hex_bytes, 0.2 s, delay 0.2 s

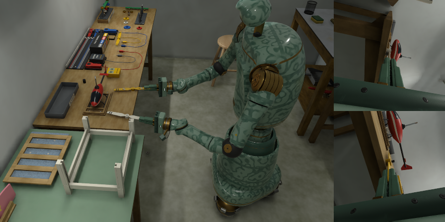R -99 999 1376, -99 0 -13, 0 -100 2, 2. L -107 998 1102, -97 -1 23, 1 -100 1, 2. Base. Camera 1768, 1 65 76, 100 -2 0

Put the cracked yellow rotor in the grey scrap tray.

7F68447FF800800800FFD7F88437F8800800800FFF800800800
